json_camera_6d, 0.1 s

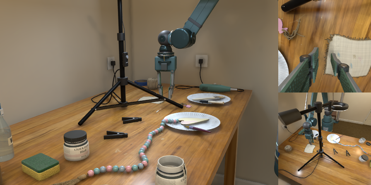R 147 11 1429, 2 97 23, -96 -4 28, 36. Camera 376, -2 -97 -23
{"arm": {"position": [0.147, 0.011, 1.429], "rotation": [-0.279, 0.224, -0.934, -0.960, -0.040, 0.277], "gripper": 0.036}}

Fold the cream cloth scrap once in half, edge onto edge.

{"arm": {"position": [0.148, 0.016, 1.430], "rotation": [-0.279, 0.223, -0.934, -0.960, -0.040, 0.278], "gripper": 0.036}}
